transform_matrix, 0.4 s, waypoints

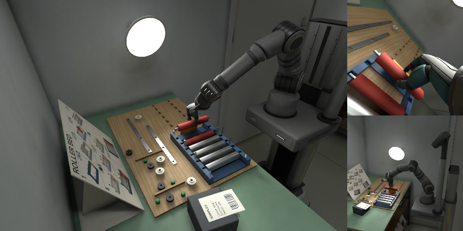R 483 -110 93, 1 4 -100, 1 -100 -4, 14, tips 13 21 105, 12 57 106, 6 37 54. Base. Camera 902 542 647, -37 -74 -55, -88 47 -4
matrix: 1.000 0.012 0.006 0.483 0.012 -0.999 0.041 -0.110 0.006 -0.041 -0.999 0.093; gripper: 0.014; thumb: 0.013 0.021 0.105; index: 0.012 0.057 0.106; middle: 0.006 0.037 0.054
base: 0.000 0.000 0.000

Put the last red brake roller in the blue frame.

matrix: 1.000 0.012 0.000 0.483 0.011 -0.999 0.048 -0.099 0.001 -0.048 -0.999 0.062; gripper: 0.000; thumb: 0.015 0.043 0.098; index: 0.016 0.035 0.098
